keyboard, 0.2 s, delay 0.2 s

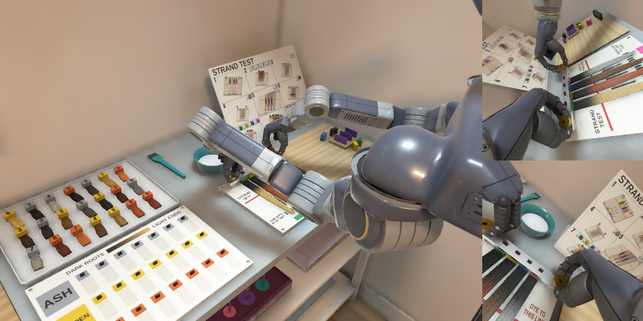R 126 633 993, 0 100 0, -73 0 68, 17, tips 14 30 124, 24 63 126, 5 62 124, -10 40 58, -21 40 52. L -4 634 867, 0 100 -1, -47 -1 -88, 18, tips 16 -29 124, 23 -61 125, 6 -62 125, -9 -41 58, -21 -41 52. Base. Camera 692, 2 56 83, 100 -3 0

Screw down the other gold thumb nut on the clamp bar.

R> e10 x15 L> a1 e10 l1 x15
